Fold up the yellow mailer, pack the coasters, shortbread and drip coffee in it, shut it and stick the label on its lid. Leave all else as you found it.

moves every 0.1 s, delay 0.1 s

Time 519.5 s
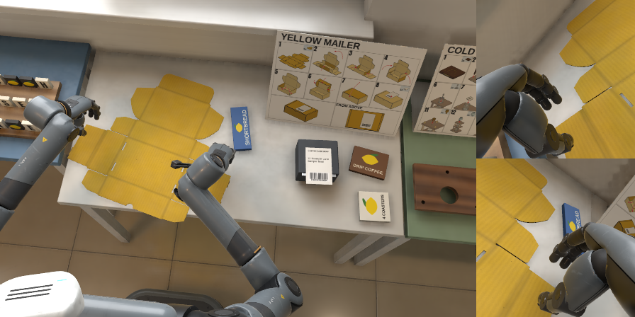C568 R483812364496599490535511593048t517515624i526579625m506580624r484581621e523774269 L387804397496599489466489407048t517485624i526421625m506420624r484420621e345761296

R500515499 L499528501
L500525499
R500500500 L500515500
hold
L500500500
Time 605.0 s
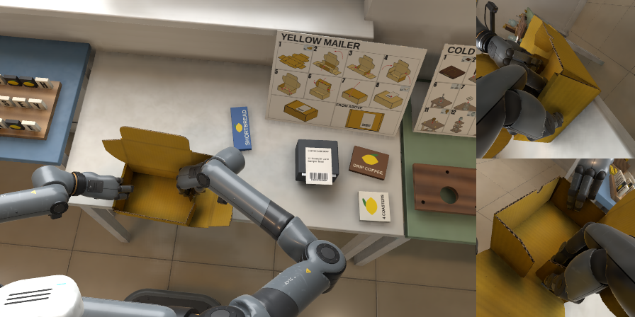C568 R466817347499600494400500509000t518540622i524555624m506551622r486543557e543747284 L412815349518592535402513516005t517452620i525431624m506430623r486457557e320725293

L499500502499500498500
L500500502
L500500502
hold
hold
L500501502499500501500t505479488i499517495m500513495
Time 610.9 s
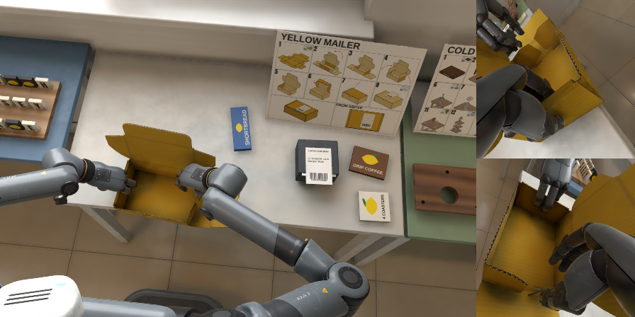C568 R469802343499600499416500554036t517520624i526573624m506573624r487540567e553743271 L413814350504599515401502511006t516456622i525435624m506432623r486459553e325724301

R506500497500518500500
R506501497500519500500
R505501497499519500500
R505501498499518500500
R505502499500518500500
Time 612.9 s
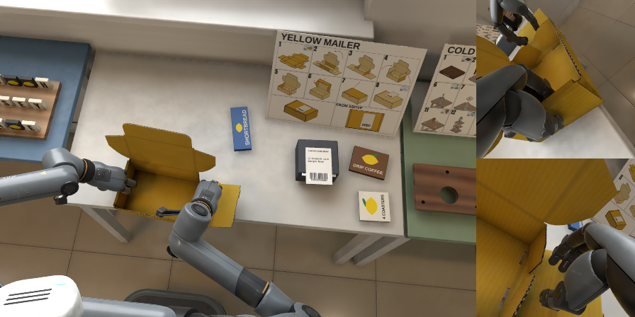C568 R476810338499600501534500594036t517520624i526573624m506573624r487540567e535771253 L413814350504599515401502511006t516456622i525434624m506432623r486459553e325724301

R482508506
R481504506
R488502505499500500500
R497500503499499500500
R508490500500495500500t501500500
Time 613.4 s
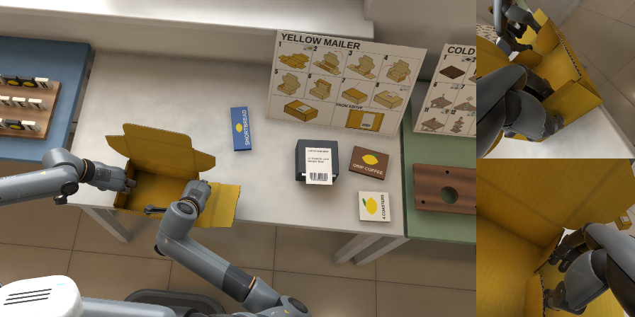C568 R468812339499600500535500594036t516520624i526573624m506573624r487540567e528775257 L413814350504599515401503511006t516456622i525434624m506432623r486459553e325724301

R517479497500491501500
R529476492502489505500e537476476
R538479487504490509500e546466459
R542483483505492511500
R542488482506494513500
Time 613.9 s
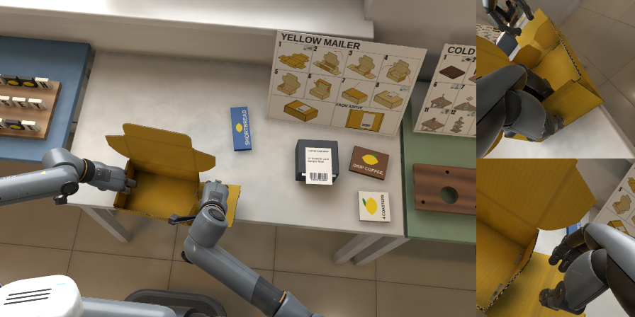C568 R482801334489599505519498598036t517520624i526573624m506573624r487540567e543765246 L413814350504599515401503511006t516456622i525434624m506432623r486459553e325724301

R536497480506499514500
R531506477506503515500
R529510475506505516500
R527510476505506515500
R517507486503504509500
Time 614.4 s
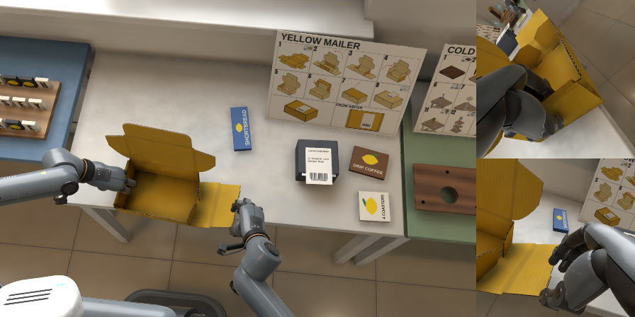C568 R499801321462591516522491597036t517520624i526573624m506573624r487540567e552743213 L413814350504599515401503511006t516456622i525434624m506432623r486459553e325724301

R506505497
hold
hold
hold
hold
R501502503
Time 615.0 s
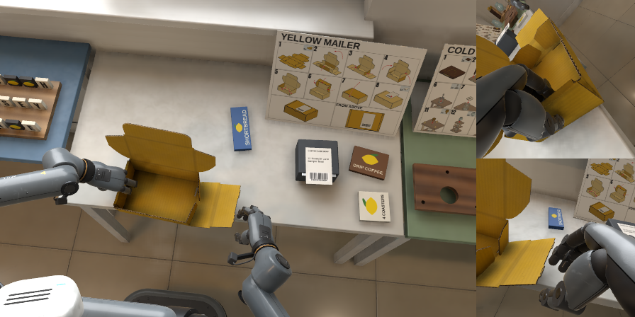C568 R502802318458589519525491596036t517520624i526573624m506573624r487540567e549740205 L413814350504599515401503511006t516456622i525434624m506432623r486459553e325724301

hold
hold
hold
Lt502490497i500505499
L498518498t502491497m500501500
L498519498t502492497i500504499
Lt502493497
L498520498
Lt502493498m500501500
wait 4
R485500499504500494500t500494500i501506500m500506500
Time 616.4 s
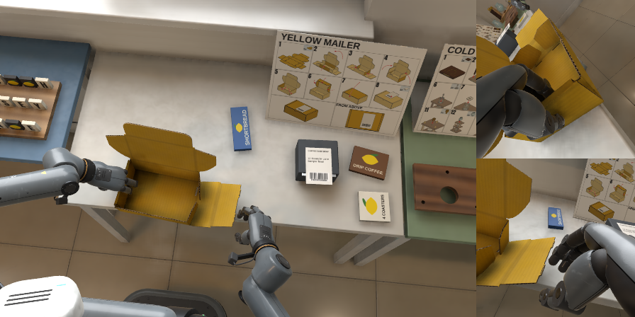C568 R502802318458589519525491596036t517520624i526573624m506573624r487540567e549740205 L414814350505599515401503511007t516456623i525434624m506431624r486458553e325724301

R470498496508500488500t500488500i501512500m500512500 L497521497t501494498
R464497494509501486500e456536479
R463498495509501486500m500507500e455531482
R460500501508500487500e458530491
R457502506507498488500
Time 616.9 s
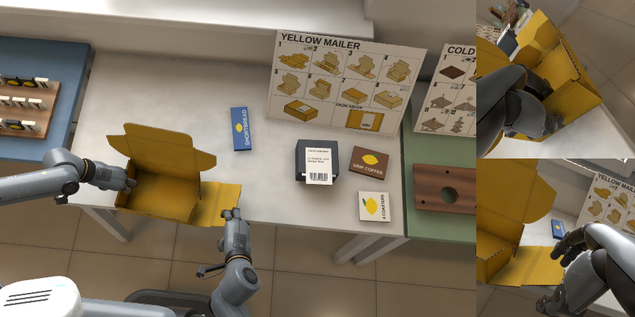C568 R488801315477592532522473594058t517509624i527584624m506584624r487540567e531755196 L414814350505599516401503511007t516456623i525434625m506431624r486458553e325724301

R454504510507496488500
R452505513506496489500
R451506514505496489500e471527520
R451506514505496490500e473523522
R455506515505497493500e474520522
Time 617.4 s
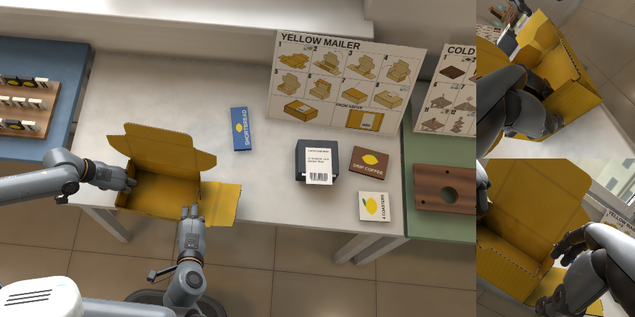C568 R463802319496590543509457590060t517508624i527585624m506585624r487540567e511771202 L414814350505599516401503511007t516456623i525434625m506431624r486458553e325724301

R458505516504498496500
R460505517504499499500
R462505518503499500500e483514528
R466506518502499501500e495514536
R472505517502500501500e501512539
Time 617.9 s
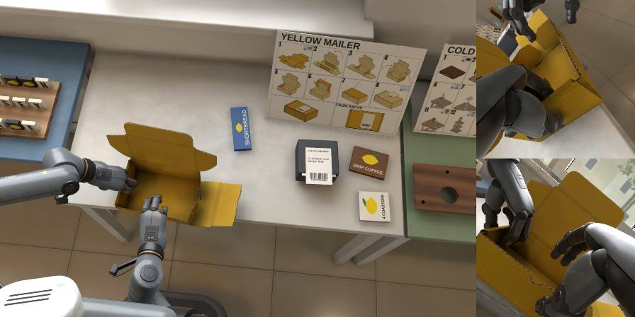C568 R440804327502586551503449586060t517508624i527585624m506585624r487540567e497780215 L414814350505599516401503511007t516455623i525433625m506431624r486458553e325724301

R485504516501500500500e503508531
R496503516e504504521
R501502513e506502515
R501502510e506501511
R501502509e504501507
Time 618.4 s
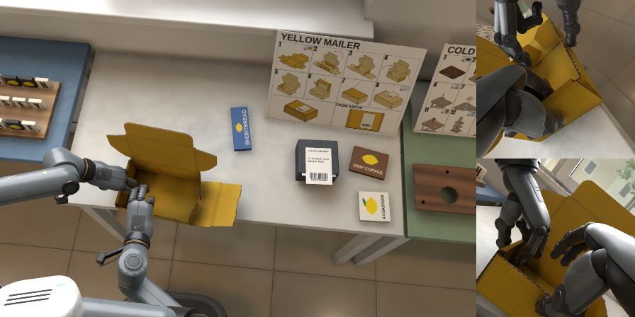C568 R432805334502585553503447585060t517508624i527585624m506585624r487540567e499784230 L414814350505599515401503511007t516455623i525433625m506431624r486458553e326724301

R502502509
Rt500503500
hold
Rt499504500
hold
Rt499505500 Lt502491496i499507498m500503499r500499504
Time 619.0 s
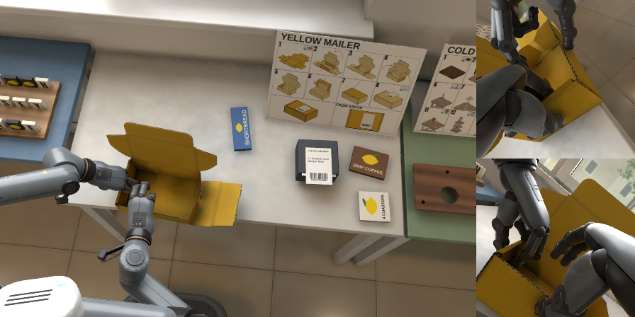C568 R433805336501585553503447585062t517506623i527585624m506585624r487540567e499784232 L414814350505599515401503511007t516455622i525433625m506431624r486458553e326724302

Lt504479490i499513496m500509497r500499505
Lt506468481i498520493m500515494
Rt500505500 Lt506468481m500516494r500499503
Lr500498503
Rt500506501
L496522496
Rt501506501 Lr500498502
hold
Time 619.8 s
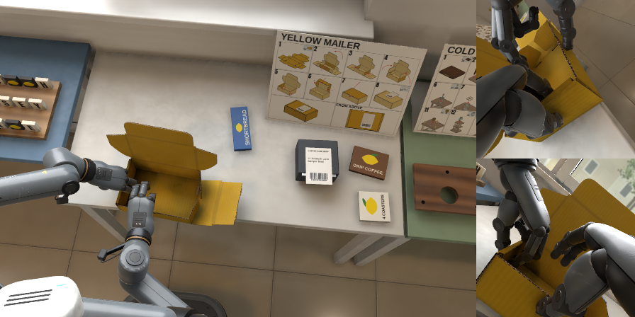C568 R433805336501585553503447585060t516508624i527585624m506585624r487540567e499784232 L414814350505599516401503511004t516453622i525434624m506432624r487459554e326724301

hold
L495518495t505474486i499517495m500512496
L495515495t504481491i499513496m500508497
L496512495t503485493i499511497m500506498
Rt501505499 L496509495t503488495i499509497m500505498
Lt503490496i499508498m500504499
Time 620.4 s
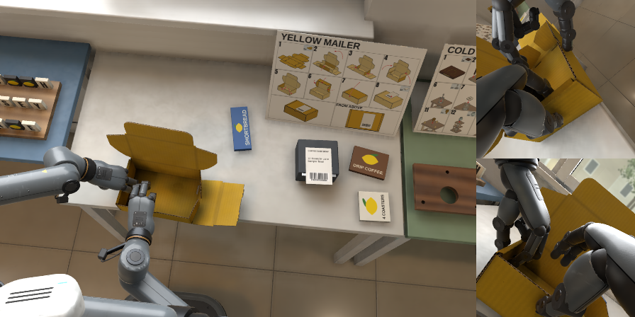C568 R433805336502585553503447585060t516508624i527585624m506585624r487540567e499785232 L414814350504599514401503511005t516453622i525433625m506431624r486458554e326724302

Lt502492497
Lt502493497i499508498m500504499
Lt502494498
Rt502506500 Lt502495498i499508498m500503499
Li499507498
L497509496t502496498
L497506496
L498502496t501496499
